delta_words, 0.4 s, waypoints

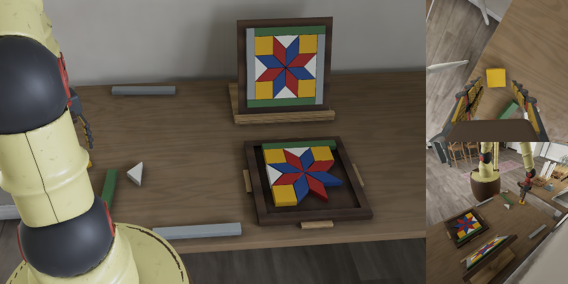R -379 802 800, 1 100 -1, 78 0 62, 70. Base. Camera 870, 0 70 72, 100 0 0

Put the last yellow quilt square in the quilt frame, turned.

R left 5 ccw 1 B500500500
